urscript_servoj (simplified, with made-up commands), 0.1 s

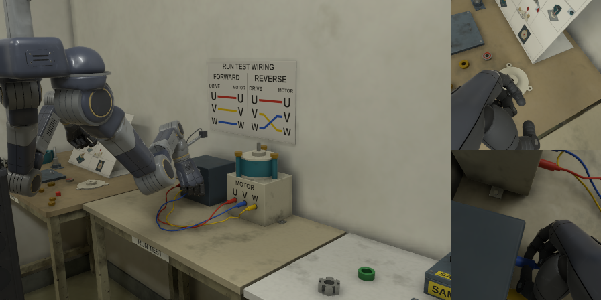R joints -15 46 -33 59 5 -99 150, 563 12 809, 37 38 -85, -15 -88 -46, 1, tips 16 35 106, 19 57 108, 7 46 63, -10 43 55, -22 42 51. L joints 81 19 -41 126 19 -104 71, 388 398 948, 51 -38 -77, -17 -92 35, 13, tips 17 -27 106, 17 -67 108, 6 -44 74, -10 -40 66, -21 -39 60. Torso joints 570. Base. Camera -359 -1161 1299, 65 72 -22, 74 -68 -3
right: servoj([-0.2626, 0.7958, -0.5691, 1.0276, 0.0842, -1.7200, 2.6095])
right: rq_move(253)
right: set_thumb([0.016, 0.035, 0.106])
right: set_index([0.019, 0.057, 0.108])
right: set_middle([0.007, 0.046, 0.063])
right: set_ring([-0.010, 0.043, 0.055])
right: set_little([-0.022, 0.042, 0.051])
left: servoj([1.4060, 0.3335, -0.7239, 2.1922, 0.3337, -1.8117, 1.2337])
left: rq_move(220)
left: set_thumb([0.017, -0.027, 0.106])
left: set_index([0.017, -0.067, 0.108])
left: set_middle([0.006, -0.044, 0.074])
left: set_ring([-0.010, -0.040, 0.066])
left: set_little([-0.021, -0.039, 0.060])
set_torso([0.570])
set_base([0.000, 0.000, 0.0000])

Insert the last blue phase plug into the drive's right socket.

right: servoj([-0.2679, 0.8142, -0.5639, 0.9984, 0.0885, -1.7093, 2.6034])
right: rq_move(254)
right: set_thumb([0.021, 0.057, 0.091])
right: set_index([0.024, 0.036, 0.091])
right: set_ring([-0.010, 0.044, 0.055])
right: set_little([-0.022, 0.041, 0.051])
left: servoj([1.4056, 0.3339, -0.7239, 2.1911, 0.3336, -1.8113, 1.2343])
left: rq_move(221)
left: set_index([0.017, -0.068, 0.108])
left: set_middle([0.006, -0.043, 0.074])
set_base([0.000, 0.000, 0.0001])
